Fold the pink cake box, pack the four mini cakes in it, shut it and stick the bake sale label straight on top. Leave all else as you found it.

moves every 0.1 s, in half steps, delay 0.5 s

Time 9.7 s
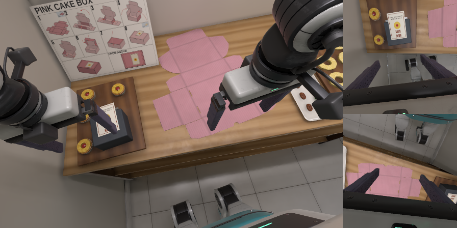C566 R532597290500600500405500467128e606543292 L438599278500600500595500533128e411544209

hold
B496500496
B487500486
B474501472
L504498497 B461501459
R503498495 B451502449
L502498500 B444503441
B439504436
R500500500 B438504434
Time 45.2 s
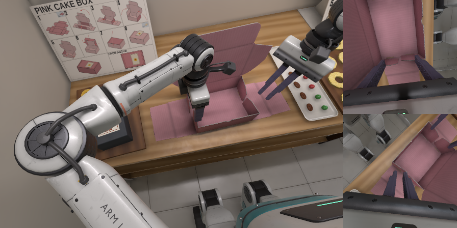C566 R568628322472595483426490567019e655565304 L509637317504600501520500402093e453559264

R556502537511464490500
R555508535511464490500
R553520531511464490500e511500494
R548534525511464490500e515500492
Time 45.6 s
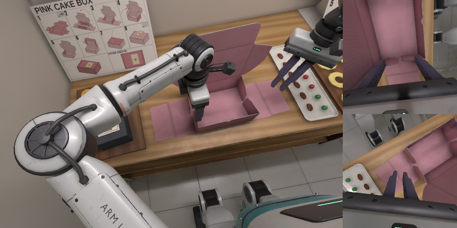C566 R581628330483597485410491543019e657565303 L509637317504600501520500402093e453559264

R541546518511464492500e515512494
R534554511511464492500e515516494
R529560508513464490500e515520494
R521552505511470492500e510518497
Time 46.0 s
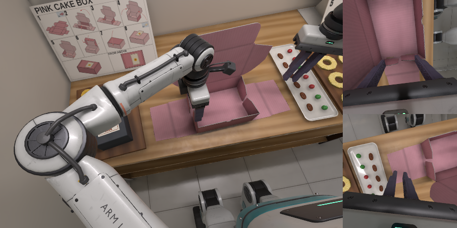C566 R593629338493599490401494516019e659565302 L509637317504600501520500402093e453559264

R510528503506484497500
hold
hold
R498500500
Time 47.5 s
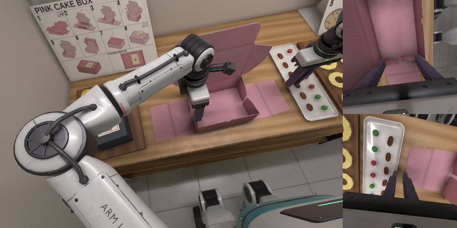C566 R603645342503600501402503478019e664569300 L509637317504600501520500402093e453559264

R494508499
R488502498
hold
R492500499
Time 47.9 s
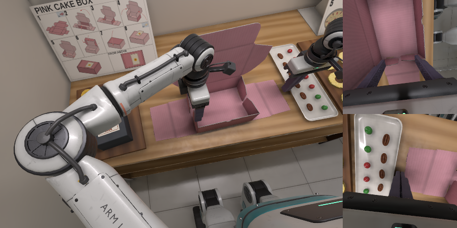C566 R602654341503600501402503478000e662573301 L509637317504600501520500402093e453559264

R492494499498500502500
R492488499497500507500
R488480498495500519500 L498516498
R483474496493500533500
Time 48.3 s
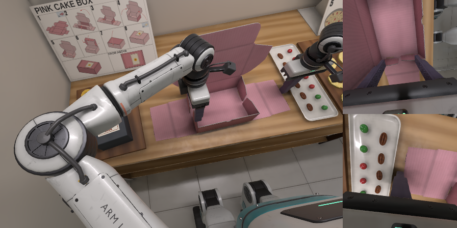C566 R601656341503600501402503478000e661574301 L509637317503600501520500402093e453559264

R479470495492500540500
R475470495491498538500
R465472493493498537500
R456478490493500539500
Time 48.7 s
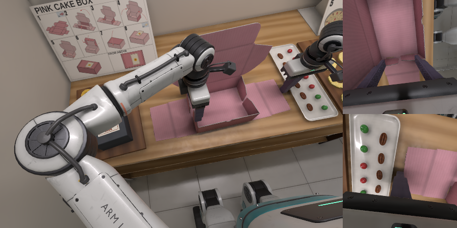C566 R601655341502600500402502479000e661574301 L509637317503600501520500402093e453559264

R452488489491500538500
R446494488492498531500 L500516500
R435480485495500519500e491500507 L500516500
R423458483497500508500
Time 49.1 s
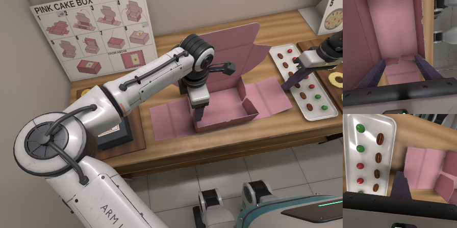C566 R598649341478597495405478479000e670576296 L508637317503600501520500402093e453559264

R426440488
R425440486
R419450485
R421466485
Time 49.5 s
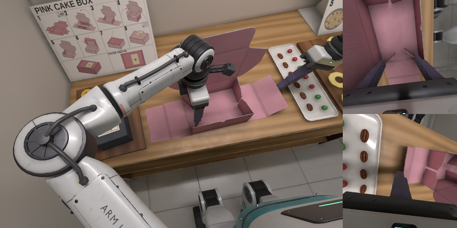C566 R590645339454588490414453481000e674580293 L508637316503600501519500402093e453559264

R450484491
R484496498
hold
hold
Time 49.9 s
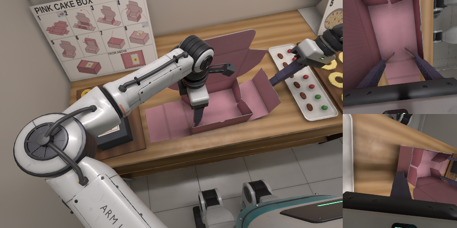C566 R574633335451587489415450481000e667576298 L508638316503600501519500402093e453559264

hold
hold
hold
R500504502
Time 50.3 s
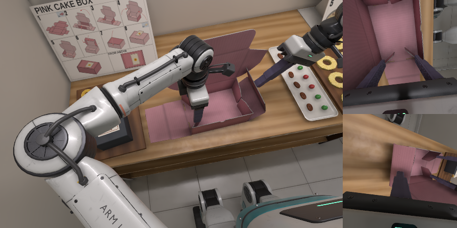C566 R563629332452587490415450481000e660573302 L508638316503600501519500402093e453559264

hold
hold
hold
R498502502500500500540
R498504502500500500540
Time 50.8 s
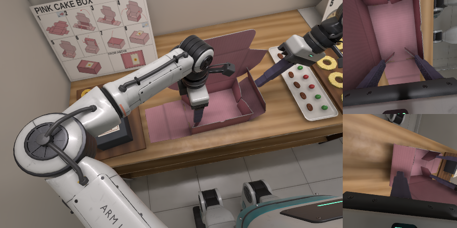C566 R563628332451587489416450481000e661574302 L508638316503600501519500402093e453559264

R498504502500500500540
R498502502500500500540
R500502502500500500540
R500502502500500500540
R498502502500500500526
hold
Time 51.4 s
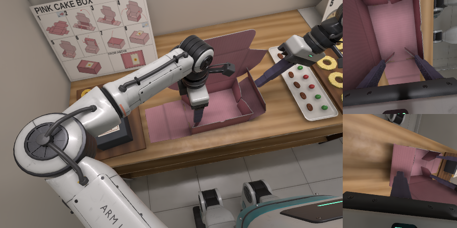C566 R563629333451587489416450481000e661574302 L508638316503600501519500402093e453559264

hold
hold
R500502502
R500504502
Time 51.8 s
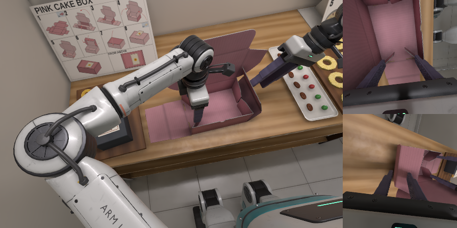C566 R563629333451587489416450481060e661574302 L508638316503600501519500402093e453559264

R486516498499500504500
R460534492496500515500
R444538488496500515500
R442528488499500504500e468508515
R454520490503500490500
R475520495507500475500
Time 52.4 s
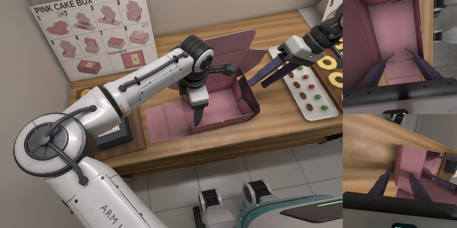C566 R563629333451586489416449481060e660575302 L508638316503600501519500402093e453559264

R494522501507500465500
R500524502508500460500
R500528502508500460500
R502532502508500460500
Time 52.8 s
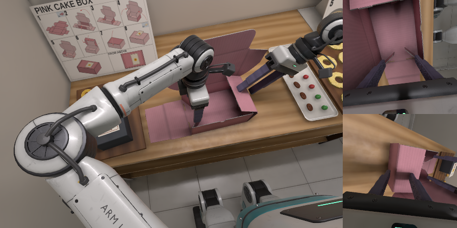C566 R552636330445583488419444482060e654578305 L508638316503600501519500402093e453559264

R507536503508500460500
R508536503507500463500
R511534505506500471500
R517532506504500485500
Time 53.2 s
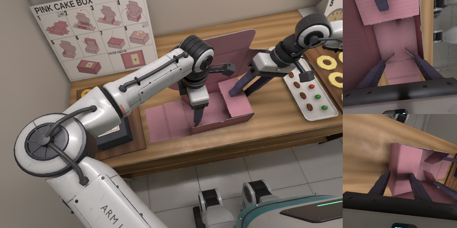C566 R550641329469595493408468479060e639571309 L508638316503600501519500402093e453559264

R517524504
R510512503
hold
hold
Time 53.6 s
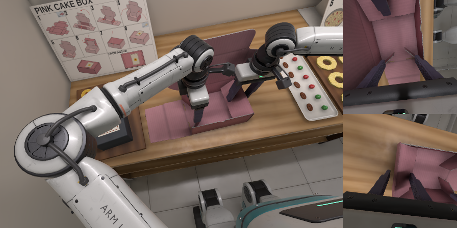C566 R551647330493600498403493478060e627568310 L508638316503600501519500402093e453559264

hold
hold
hold
hold
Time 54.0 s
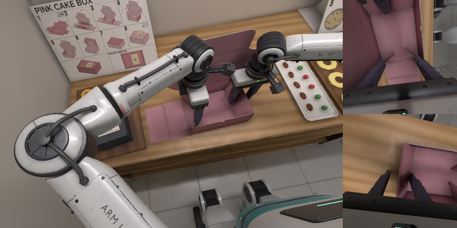C566 R554651330500600500402500478060e625570310 L508638316503600501519500402093e453559264

R500500502501500496460
R502500502501500492460
R502500502501500492460
hold
R500502502500500500460
R502502502500500500474
R505500503
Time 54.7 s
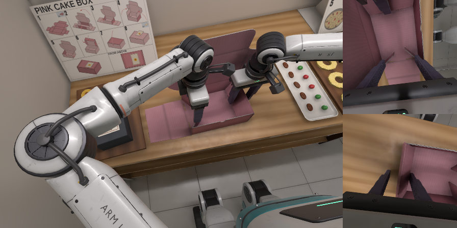C566 R554651330501600501402501478060e624569310 L508638316503600501519500402093e453559264

R505502503
R505506503
R498516500
R498520500
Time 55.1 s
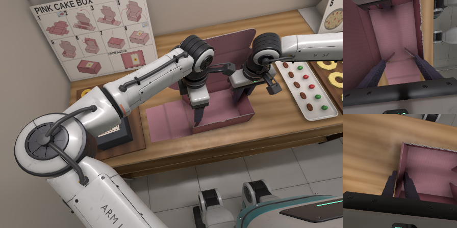C566 R554651330504600501403504478021e622569310 L508638316503600501519500402093e453559264

R498522498
R498524498
hold
R498518498
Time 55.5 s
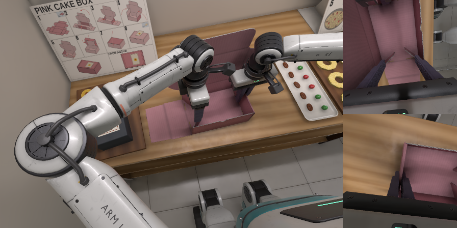C566 R555652331503600501402503478007e623569310 L508638316503600501520500402093e453559264

hold
hold
R498502502500500500500
hold
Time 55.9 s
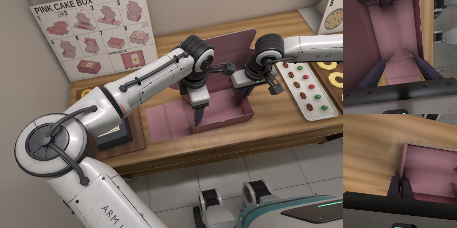C566 R555653331502600501402502478007e624570310 L508638317503600501520500402093e453559264

hold
hold
R500502500500500500500
hold
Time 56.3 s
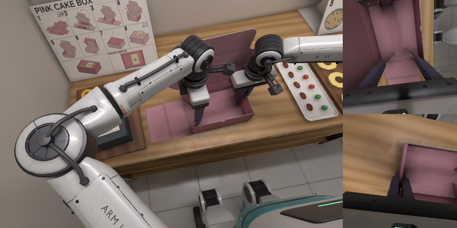C566 R555653331502600501402502478007e624570310 L508638316503600501520500402093e453559264

hold
hold
R500500500500500498503 L498514500500500500460
L498514500500500500460
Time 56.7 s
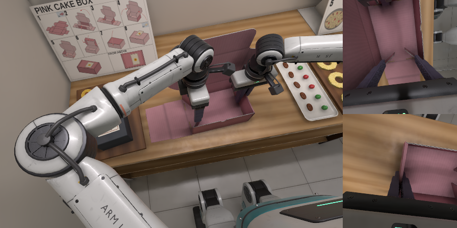C566 R555653331501600501403501478006e624570310 L508638317504600501520500402093e453559264

L498514500500500500460
hold
L502514502500500500460
R496502501 L503512506502500500471
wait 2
R493500497 L503506508506496497500
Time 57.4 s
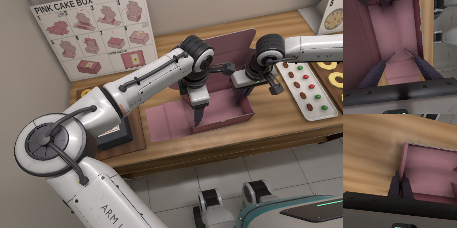C566 R555653331501600501403501478006e625570310 L508637316503600501520500402087e453559264

R493492495501500492500 L505484509510488488500
R495486495501500490500 L509462509516480482500
L518456501517476479500
R502496500 L534464499517474479500
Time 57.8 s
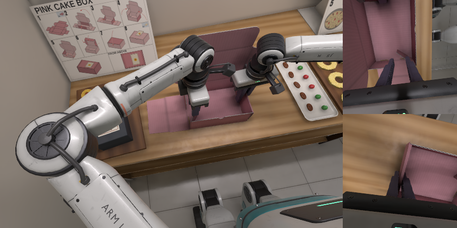C566 R556653331501600501402501478009e625570310 L508638315503600499519499402036e453559264

L544482500515474478500
L549492501515474478500
L550498499515474478500e488502484
L552498499517474477500
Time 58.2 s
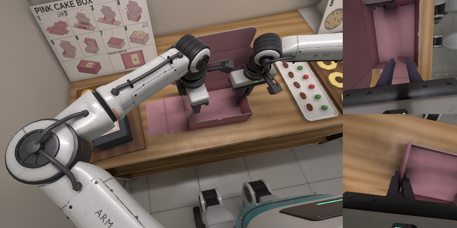C566 R555652331505600501402505478009e622569310 L509634316509599505527502404035e449559260

L550498499517474477500
L550498499515474478500
L550500499515474478500
L552500497515474480500
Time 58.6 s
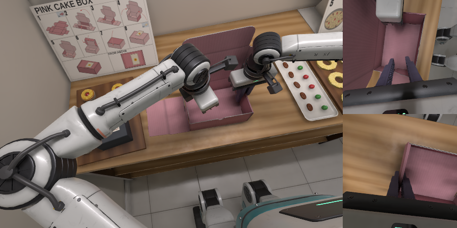C566 R555651331505600501402506478008e622569310 L518629316522595521546508412035e445560255

L552500497515474480500
L552500499515476478500
L551502503515474478500
L551506505515474478500
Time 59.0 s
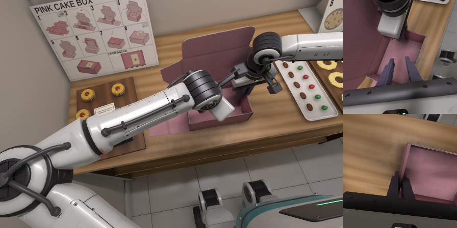C566 R555651331505600501403506478008e622569309 L529628316531587538564510424035e443561253

L558514510515478480500
L558518512512484484500
L537518507507492491500
L510516503e511514508
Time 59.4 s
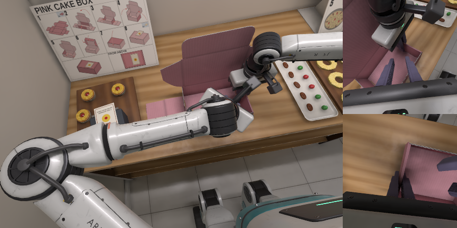C566 R555651331505600501403506478008e622569309 L540628316535577554579507439035e446565257

L498516500e500502500
R500500500 L494520499
R502504500 L492524499
R502506500 L490526499
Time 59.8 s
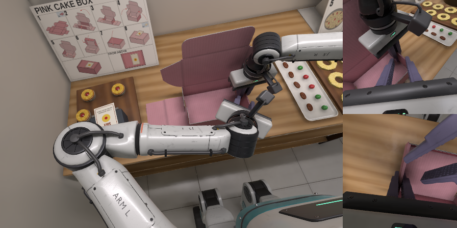C566 R555651331505600501403506478008e622569309 L553631318535565567588501453035e454577268

R502506500 L490528499497498505500
R502508500 L490532497
hold
hold
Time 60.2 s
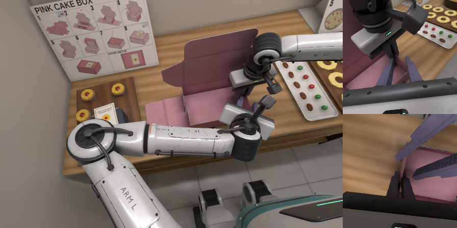C566 R555652331505600502402505479009e622569310 L554633318536563568588499453036e456579269

R504500501499498496497 L492518497
R504498501 L492510497
R504496501 L492508497
hold
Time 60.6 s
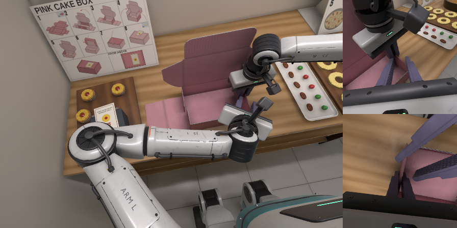C566 R555653331504600501402505479009e622570310 L554634319537561570589499454035e455581268

R506498501
hold
R506498501501498494500
R506500501 L492512499
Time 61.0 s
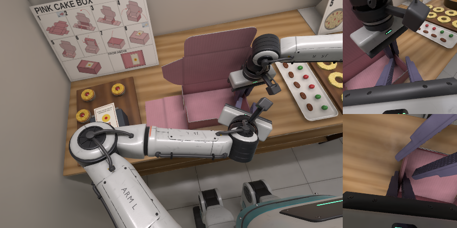C566 R554653331504600501402504478010e622570310 L554635318537563569589499454036e455581268

R507502503 L492514499
R507506503 L492518499
R506508501 L492520497
R506510501 L492522497
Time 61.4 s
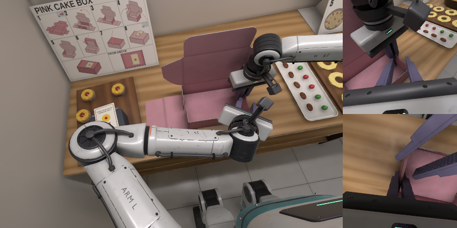C566 R554652330503600501402503479008e623570310 L554635318536563569589499454036e455581269

R506512501
hold
hold
R506506501 L490508497
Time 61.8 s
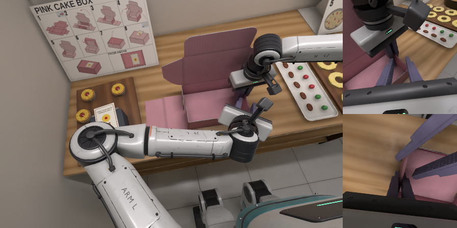C566 R554653331503600501402503479008e623570310 L554635318537562569589499454036e455581268

R507502503501500494500 L490496497
R503498506501508494500 L490488497
R501494510501514492504 L492482499498502502500
R501494508501510494500 L491486505498510502500
R503496504 L489490510500516502500
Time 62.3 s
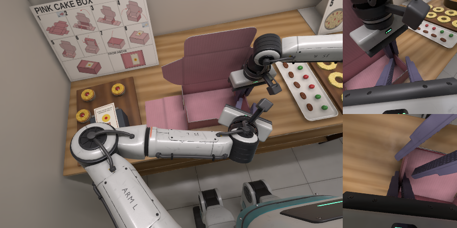C566 R554653331503600501402503479008e623570310 L554636318537562569589499454036e455582268

R502498502501500496503 L489496508500512502500
hold
L500500500
L500500500500500500500
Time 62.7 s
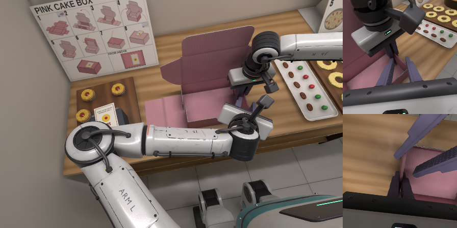C566 R554652331504600500401504486006e622570310 L553633318537564567588499453035e455579268

hold
L500500500
hold
hold
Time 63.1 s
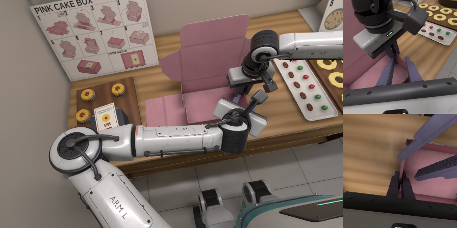C566 R554651332505600500401505487009e621569309 L552632319541564565585500447035e451577264

hold
hold
hold
R500500498
